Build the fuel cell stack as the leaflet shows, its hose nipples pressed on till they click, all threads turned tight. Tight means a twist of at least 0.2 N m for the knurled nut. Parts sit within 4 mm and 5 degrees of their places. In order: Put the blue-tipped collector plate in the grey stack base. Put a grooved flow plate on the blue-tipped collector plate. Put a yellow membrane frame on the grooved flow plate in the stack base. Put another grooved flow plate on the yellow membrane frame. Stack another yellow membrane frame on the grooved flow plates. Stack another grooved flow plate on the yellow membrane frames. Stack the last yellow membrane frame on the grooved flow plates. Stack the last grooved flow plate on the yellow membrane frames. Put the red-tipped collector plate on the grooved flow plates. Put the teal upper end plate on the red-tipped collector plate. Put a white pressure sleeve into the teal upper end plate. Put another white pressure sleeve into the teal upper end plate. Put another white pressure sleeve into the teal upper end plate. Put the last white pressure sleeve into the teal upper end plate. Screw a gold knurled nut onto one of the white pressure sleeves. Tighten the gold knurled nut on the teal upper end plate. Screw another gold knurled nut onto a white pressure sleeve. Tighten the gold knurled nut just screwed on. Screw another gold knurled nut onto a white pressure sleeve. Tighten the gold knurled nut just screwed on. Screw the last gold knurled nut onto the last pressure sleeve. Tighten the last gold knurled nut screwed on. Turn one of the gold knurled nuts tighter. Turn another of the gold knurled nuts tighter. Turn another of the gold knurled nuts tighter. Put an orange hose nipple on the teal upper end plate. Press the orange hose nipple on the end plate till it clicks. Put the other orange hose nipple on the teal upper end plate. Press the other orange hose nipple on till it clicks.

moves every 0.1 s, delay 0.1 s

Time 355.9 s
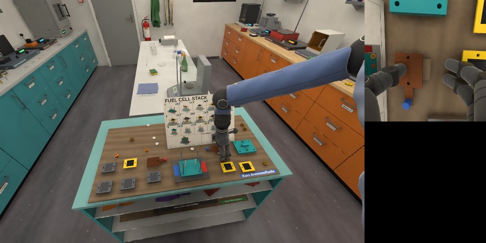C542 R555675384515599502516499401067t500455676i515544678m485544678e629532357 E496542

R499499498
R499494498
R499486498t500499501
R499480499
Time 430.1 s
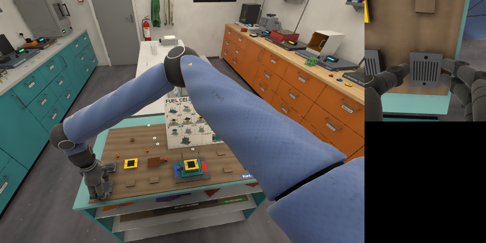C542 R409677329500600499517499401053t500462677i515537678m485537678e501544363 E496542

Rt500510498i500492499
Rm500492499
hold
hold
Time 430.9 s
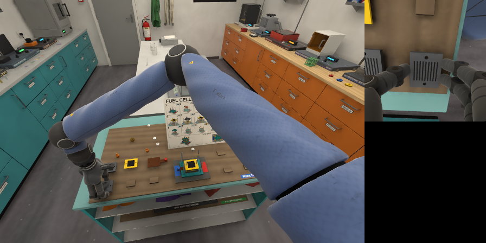C542 R410674329500600499517499401051t500463676i515537678m485537678e502543363 E496542

R531480507
R541480509e540483513
R548480510e546481513
R551481511e550480512
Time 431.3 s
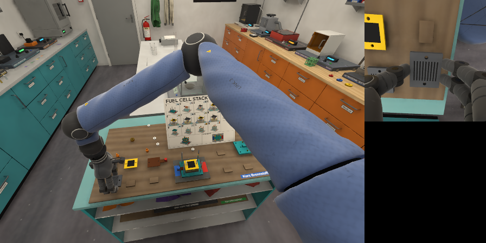C542 R424666333500600499517499401051t500463676i515537678m485537678e514536367 E496542

R552482511
R551482512
R550482512
R550481512
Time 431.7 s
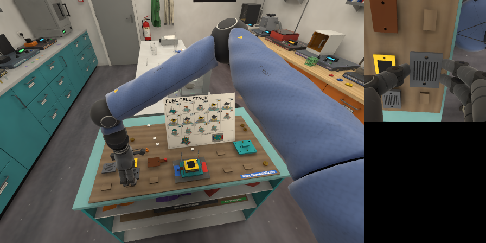C542 R445659339499600499517499401051t500463676i515537678m485537678e535528372 E496542

R551481511e554483501
R551482511e553482498
R550482511
R549482511
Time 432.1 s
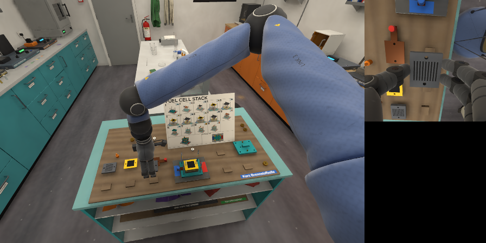C542 R467651344499600499517499401051t500463676i515537678m485537678e558521373 E496542

R550481512
R550482512e555485488
R550482512
R549482511499500498500
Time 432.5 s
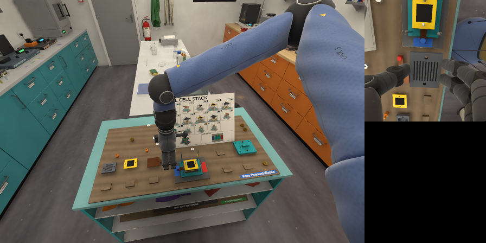C542 R488644350499600499517499401051t500463676i515537678m485537678e582515370 E496542

R549485511
R545491510e548495483
R533503507e535501488
R520513504
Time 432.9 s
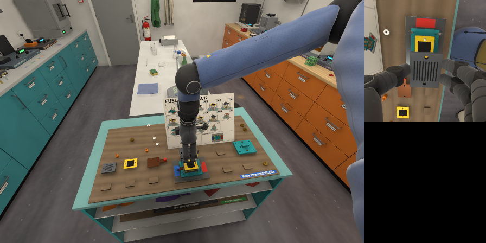C542 R508639355500600498517498401051t500463676i515537678m485537678e604511363 E496542

R508515502
R501511501
R499506499
hold
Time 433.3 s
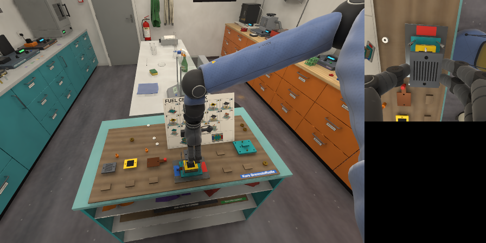C542 R511645357501600498517498401051t500463676i515537678m485537678e609514362 E496542

hold
hold
hold
hold
R498499499
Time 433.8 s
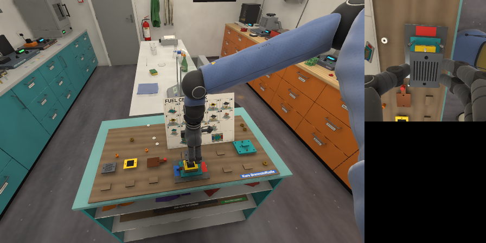C542 R512645356501600498517498401051t500463676i515537678m485537678e609515363 E496542

R497498499
hold
hold
hold
R499504499
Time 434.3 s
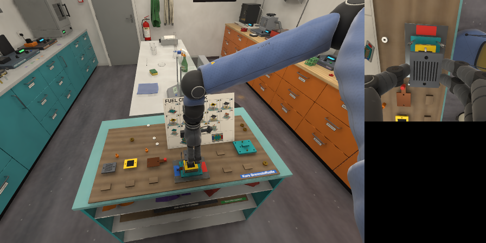C542 R511645356501600498517498401051t500463676i515537678m485537678e608515363 E496542

R499509499
R499513499
R500514499500500501500
R500514498
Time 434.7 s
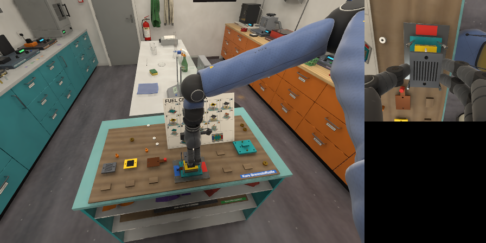C542 R511650357501600498517498401051t500463676i515537678m485537678e608518364 E496542

R500512498
R498508499
R498506499e499503501
R499506498e498504501
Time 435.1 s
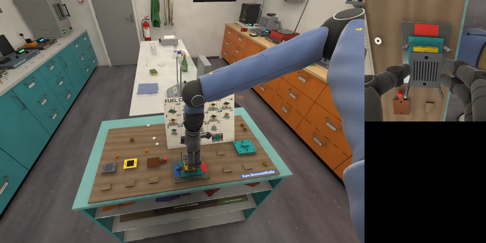C542 R511655356500600497517498401051t500463676i515537678m485537678e608522365 E496542

R499506499
R500509499
R500512499
R499513499
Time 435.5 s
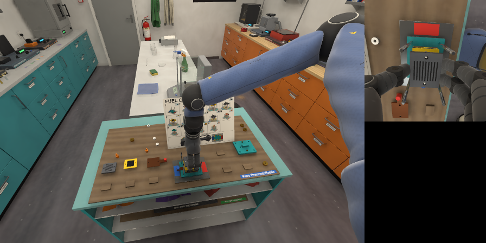C542 R511659356500600497517497401051t500463676i515537678m485537678e607524366 E496542

R499513499
R499510499
R499507499
hold
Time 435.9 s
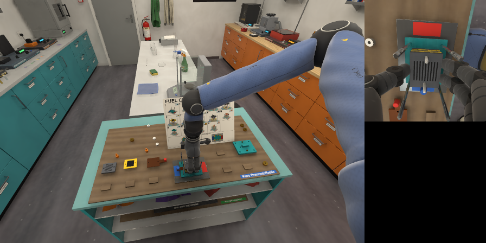C542 R511664356500600497517497401051t500463676i515537678m485537678e607529367 E496542

R499500498
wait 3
Rt500506499i500494499m500495499
Rt500501500i500499500m500499500
Rt500499500i500501500m500501500
Rt500498500i500503500m500503500
R499500499t500497500i500504500m500504500
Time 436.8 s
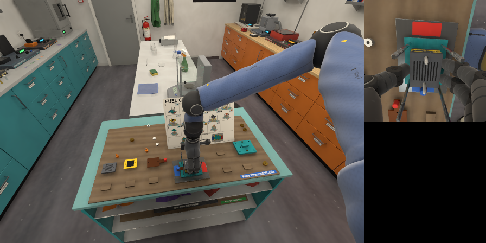C542 R511665356500600498517498401054t500461677i515538678m485538678e606530367 E496542

Rt500495500i500505500m500505500
Rt500494500i500505500m500505500
hold
hold
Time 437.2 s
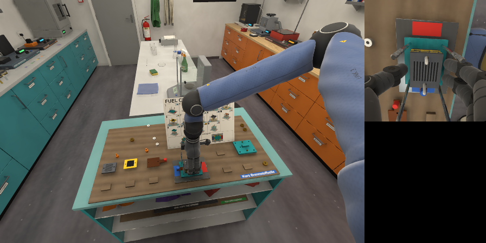C542 R511665356500600497517498401065t500456677i515543678m485543678e606530367 E496542

hold
R499497499
R499491499
R499482499
R499472499e504479494
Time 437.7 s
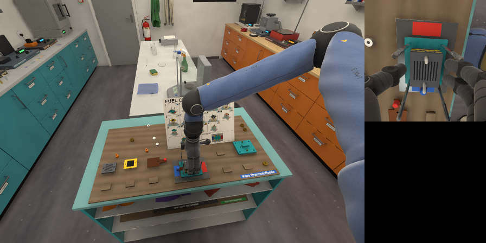C542 R511664356500600497517498401067t500455676i515544678m485544678e607529366 E496542

R498464500
R494455499
R485453500
R468465503e475477503
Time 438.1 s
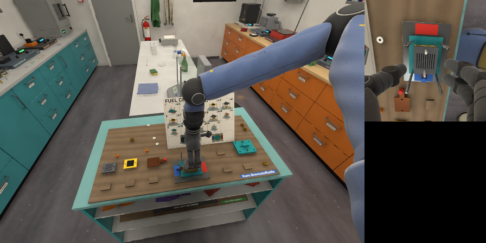C542 R510649356500600498517498401067t500455676i515544678m485544678e608518364 E496542

R453483505500500499500e457489512
R445501505e448502517
R444511505e448512517
R445514504e449515515
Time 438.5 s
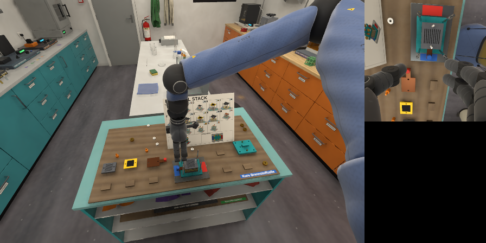C542 R494641358500600498517498401067t500455676i515544678m485544678e591512368 E496542

R446514504501500501500e450515512
R446514504e448514509
R445514504
R445514504
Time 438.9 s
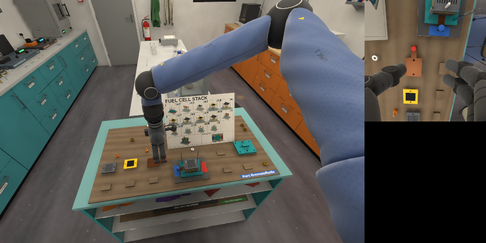C542 R471648360500600498517498401067t500455676i515544678m485544678e568518372 E496542

R445515504
R445515505e448514500
R447516504502500501500e449515498
R451518504
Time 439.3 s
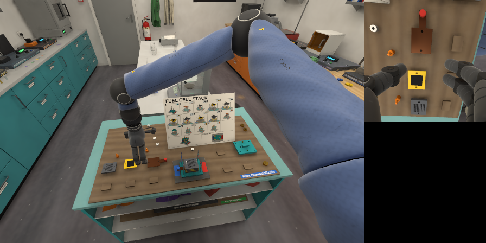C542 R448654362501600497517497401067t500455676i515544678m485544678e546524373 E496542

R459523503
R473526502
R486525501
R496520500
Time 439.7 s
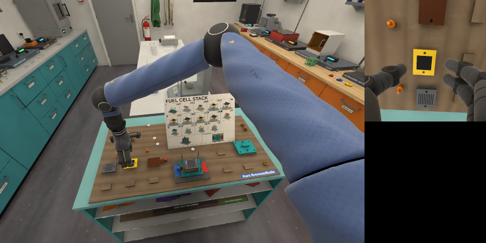C542 R431664363500600499517499401067t500455676i515544678m485544678e529532371 E496542

R499512499
hold
R500500499
hold
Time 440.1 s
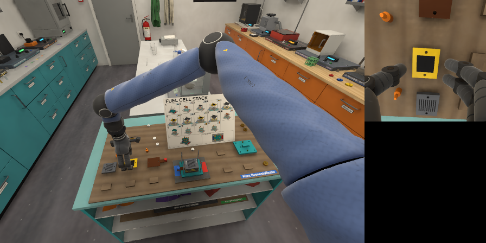C542 R430670363500600499517499401067t500455676i515544678m485544678e527537371 E496542

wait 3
R500499499
R501499499
hold
hold
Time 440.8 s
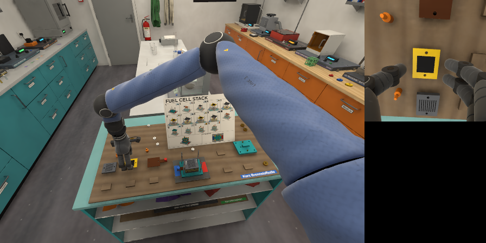C542 R430670363500600499517499401067t500455676i515544678m485544678e528537372 E496542

hold
R499504498500500499500
R499509498
R499512498500501499500
R500512499
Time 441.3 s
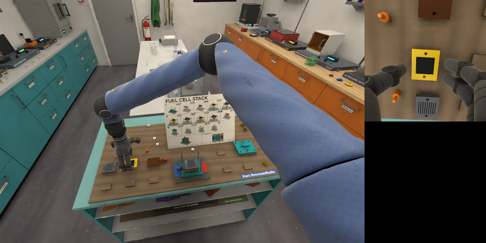C542 R430672363500600499517499401067t500455676i515544678m485544678e527538371 E496542

R500511498
R499508499
R499504499
hold
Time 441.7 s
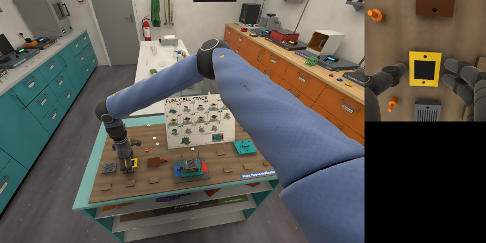C542 R430677363501600499516499401067t500455676i515544678m485544678e526542371 E496542

hold
R500499499t500505500i500495500m500495500e500498500
hold
R499498499t500505500i500495500m500495500
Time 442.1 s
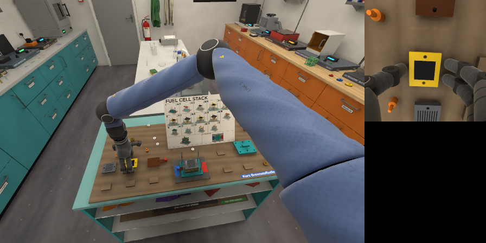C542 R430677363501600499516499401063t500457677i515542678m485542678e526542371 E496542

Rt500505500i500495500m500495500
Rt500505500i500495500m500495500
Rt500505500i500495500m500495500
Rt500501500i500499500m500499500
Rt500505499i500497499m500497499
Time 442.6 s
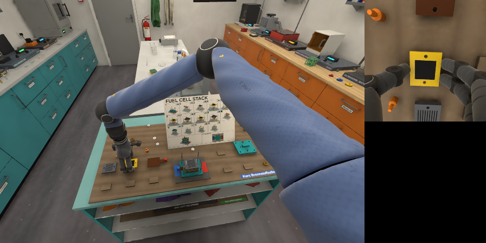C542 R430677363501600499516499401053t500462677i515537678m485537678e526541371 E496542

Rt500509498i500494499m500494499
Rt500511497i500492498m500492498
hold
Rt500510498i500491499m500491499
hold
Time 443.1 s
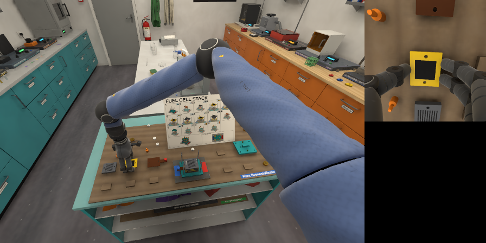C542 R430677363501600499516499401051t500463676i515536678m485537678e526541371 E496542

hold
R500495499
R501490499
R508483499
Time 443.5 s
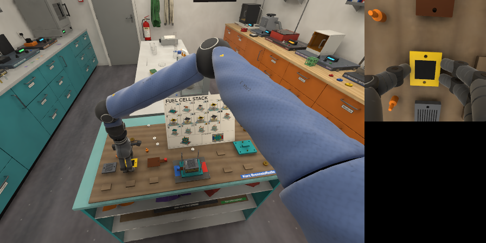C542 R430676363501600499516499401051t500463676i515536679m485536678e526541371 E496542

R516479497
R528476496
R537475495
R544474495e542478503
